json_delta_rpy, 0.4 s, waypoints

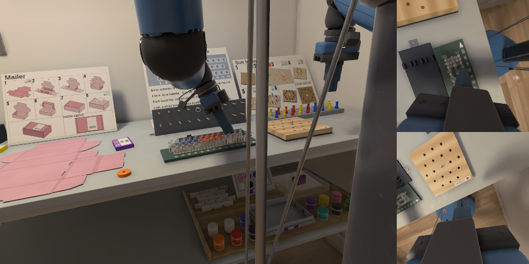R 435 -187 163, 14 0 -99, 0 -100 0, 2. L 432 112 58, -9 -42 -91, -98 19 1, 0. Base. Camera -223 172 250, 96 4 -28, 2 -100 -8

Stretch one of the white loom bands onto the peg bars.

{"right": {"position": {"x": 0.0, "y": -0.2, "z": -0.1}, "rotation": {"roll": 0.0, "pitch": -0.1, "yaw": 0.0}, "grip": 0.06}, "left": {"position": {"x": -4.9, "y": 2.3, "z": -0.4}, "rotation": {"roll": -3.9, "pitch": 0.6, "yaw": -0.2}}, "base": {"forward": -0.1, "left": -0.1, "turn_left": 0.0}}
